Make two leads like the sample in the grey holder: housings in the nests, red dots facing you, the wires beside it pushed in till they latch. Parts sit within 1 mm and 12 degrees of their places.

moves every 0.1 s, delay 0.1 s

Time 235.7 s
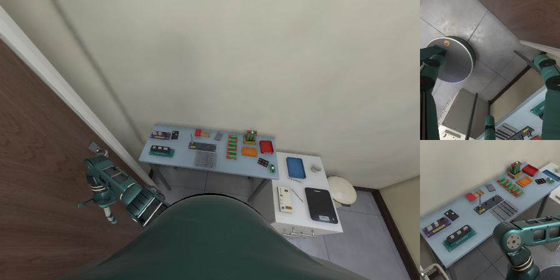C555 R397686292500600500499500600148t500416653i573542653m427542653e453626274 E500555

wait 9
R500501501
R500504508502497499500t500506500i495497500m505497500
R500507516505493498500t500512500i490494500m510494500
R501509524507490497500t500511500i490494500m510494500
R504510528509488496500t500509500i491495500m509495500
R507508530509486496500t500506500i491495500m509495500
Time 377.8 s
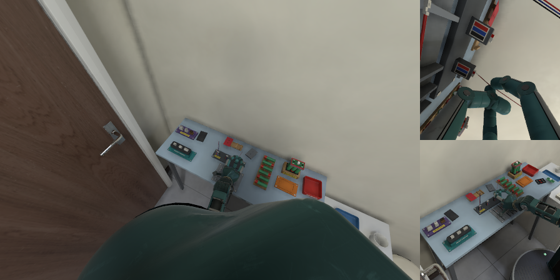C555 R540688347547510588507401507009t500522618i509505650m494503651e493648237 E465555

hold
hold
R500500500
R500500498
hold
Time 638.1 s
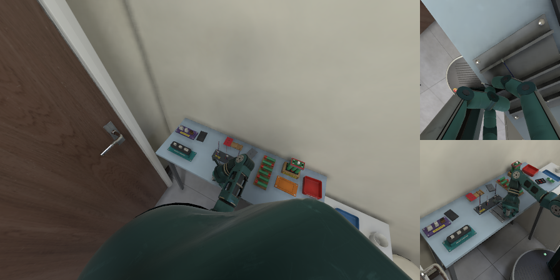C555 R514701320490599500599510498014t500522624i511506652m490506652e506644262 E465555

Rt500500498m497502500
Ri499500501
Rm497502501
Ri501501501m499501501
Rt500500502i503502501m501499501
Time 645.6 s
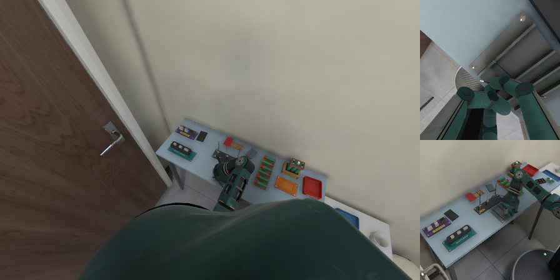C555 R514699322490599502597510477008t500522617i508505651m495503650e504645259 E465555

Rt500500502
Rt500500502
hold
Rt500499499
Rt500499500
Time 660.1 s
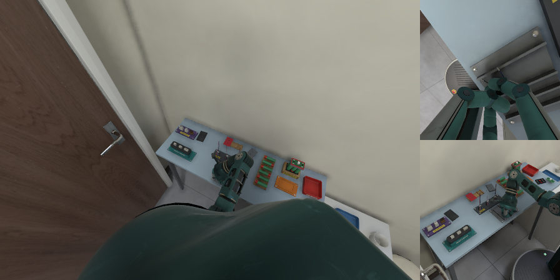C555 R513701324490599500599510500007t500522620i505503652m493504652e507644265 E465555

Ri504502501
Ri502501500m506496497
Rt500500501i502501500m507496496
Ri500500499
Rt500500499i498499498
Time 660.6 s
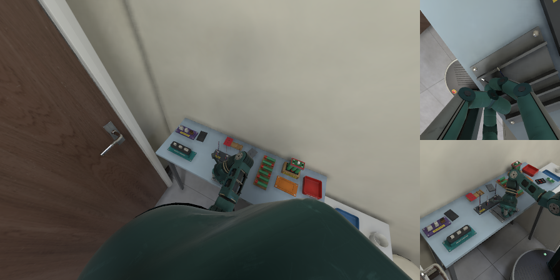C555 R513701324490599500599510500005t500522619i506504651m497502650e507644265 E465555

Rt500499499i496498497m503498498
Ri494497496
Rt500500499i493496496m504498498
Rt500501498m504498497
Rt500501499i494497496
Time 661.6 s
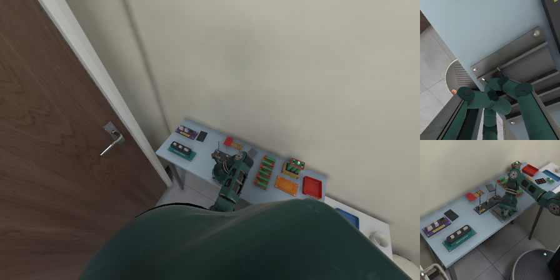C555 R513701323490599500599510500006t500522619i506504651m497502649e507644265 E465555

Rt500499499
Rt500499500
Rt500499499
Rt500500498
hold
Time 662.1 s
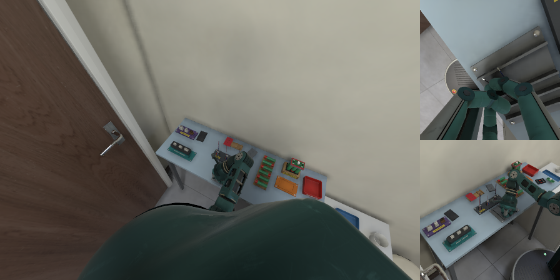C555 R513701324490599500599510500005t500522618i506504651m497502649e507644265 E465555

hold
hold
Rt500500501
Rt500500502
Rt500500503
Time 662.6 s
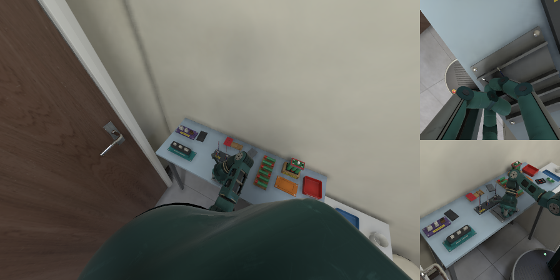C555 R513701324490599500599510500005t500522618i506504651m497502649e507644265 E465555

Rt500500501
Rt500500499
R500499500t500500499
R500498500t500500499
R500498500t500500499
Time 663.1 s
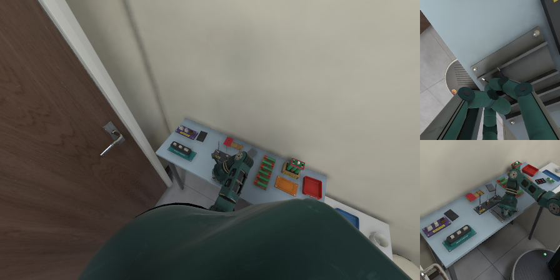C555 R513701324490599500599510500005t500522618i506504651m497502649e507644265 E465555

R500498500
R500497500
R500497500
R500497500t500500501
Rt500500502
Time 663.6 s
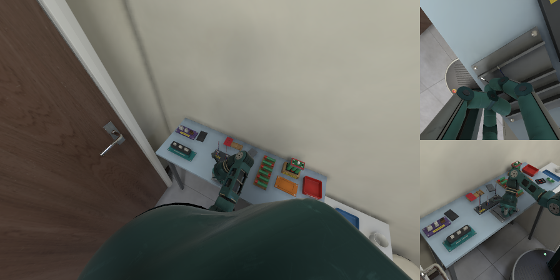C555 R513700324490599500599510500005t500522617i506504651m497502649e507644265 E465555

hold
hold
Rt500500499
hold
hold
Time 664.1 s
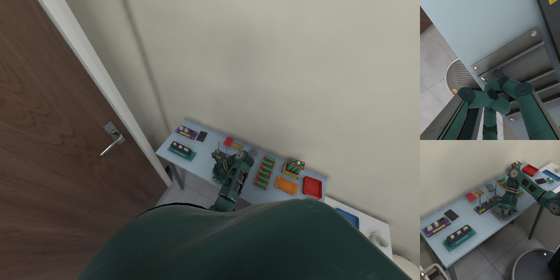C555 R513699324490599500599510500005t500522618i506504651m497502649e507644265 E465555

Rt500500499
Rt500500499
hold
hold
Rt500500501
Rt500500502
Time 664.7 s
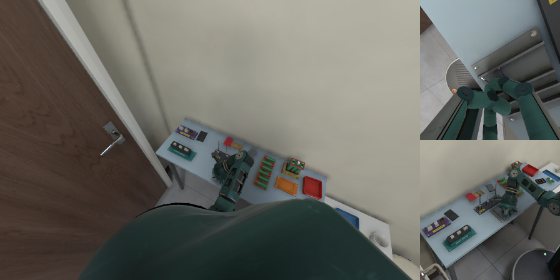C555 R513699324490599500599510500005t500522617i506504651m497502649e507644265 E465555

Rt500500502
hold
Rt500500499
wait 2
Rt500500499
R500499500t500500499
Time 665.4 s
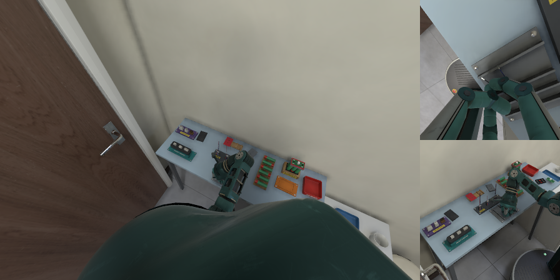C555 R513699324490599500599510500005t500522618i506504651m497502649e507644265 E465555

R500498500
R500497500500501500500m505497497
R500498500500504500500t500500501
R500499500499508500500t500500502
R500499500500510500500t500500502
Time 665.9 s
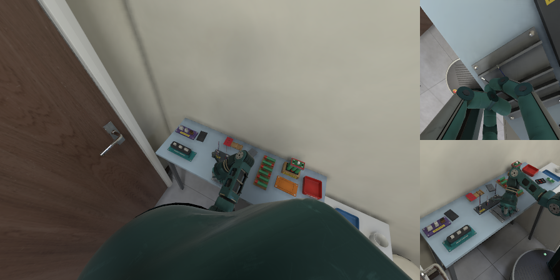C555 R513699324490599500599510495005t500522617i506504651m497502649e506644264 E465555

R500499500500511500500
R499500500500512500500t500500499
R499500500500511500500
R500500500500510500500
R500500501500509500500t500500499
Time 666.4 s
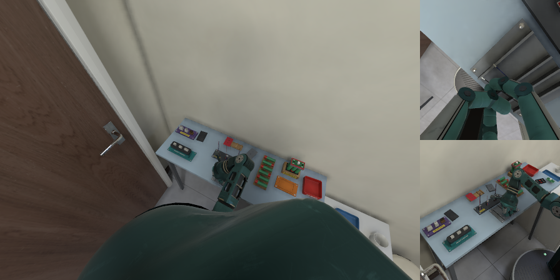C555 R513698324490599502596510475005t500522618i506504651m497502649e505645260 E465555

R500500500500507500500t500500499
R500500500500505500500
R500500500t500500501
hold
Rt500500502
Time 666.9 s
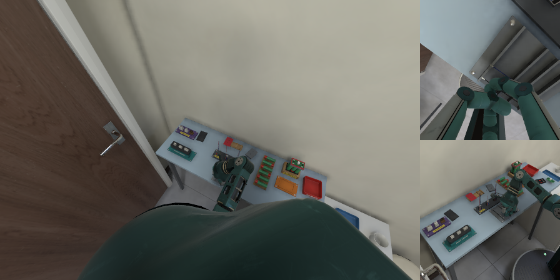C555 R513698324490599503593510466005t500522617i506504651m497502649e504646258 E465555

Rt500500502
Rt500500501
Rt500500499
Rt500499499
hold
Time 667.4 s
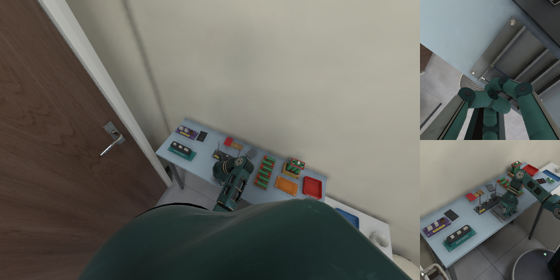C555 R513698324490599503593510466005t500522618i506504651m497502649e504646258 E465555

Rt500500498
hold
Rt500501499
hold
Rt500500501
Rt500500502
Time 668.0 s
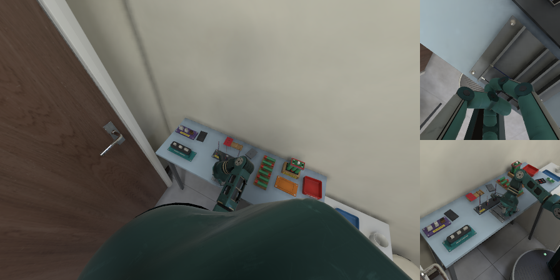C555 R513698324490599503593510466006t500523617i506504651m497502649e504646258 E465555

Rt500500502
hold
Rt500500499
Rt500499499
hold
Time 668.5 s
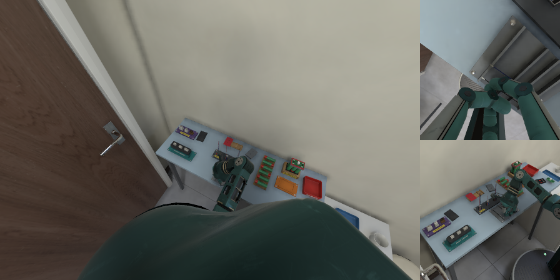C555 R513698324490599503593510466005t500522618i506504651m497502649e504646258 E465555

Rt500500499
hold
hold
hold
Rt500500501
Rt500500502
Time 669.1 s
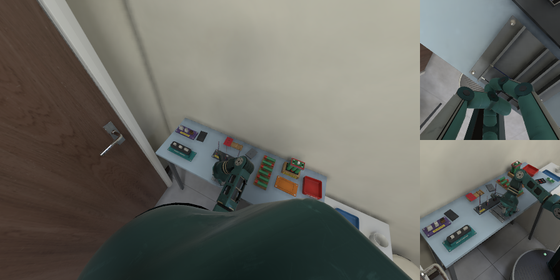C555 R513698324490599503593510466005t500522617i507504651m497501649e504646258 E465555

Rt500500502
hold
Rt500500499
Rt500499499
hold
Rt500500499
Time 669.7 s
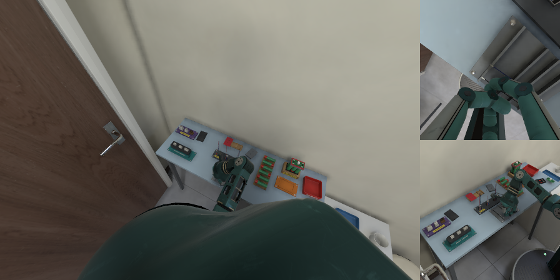C555 R513698324490599503593510466005t500522618i507504651m497502649e504646258 E465555

Rt500501498
Rt500501499
hold
Rt500500501
Rt500500502
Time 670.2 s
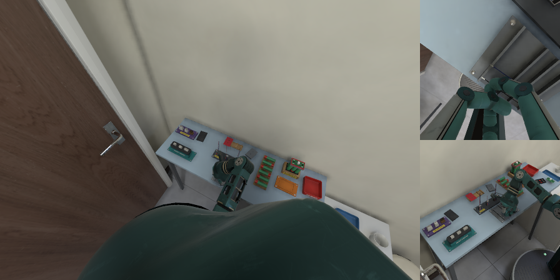C555 R513698324490599503593510466006t500523617i506504651m497501649e504646258 E465555

Rt500500502
hold
Rt500499499
Rt500499499
hold
Rt500500498
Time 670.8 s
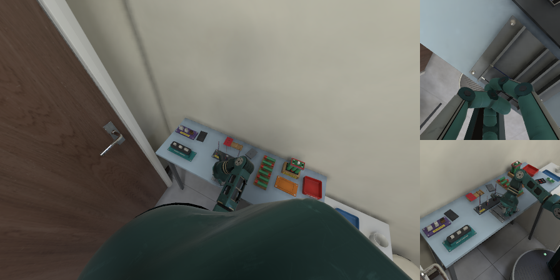C555 R513698324490599503593510466005t500522618i507504651m497501649e504646258 E465555

hold
Rt500500499
Rt500500501
hold
R499500500500502500500t500500502
R499500500500504500500t500500502
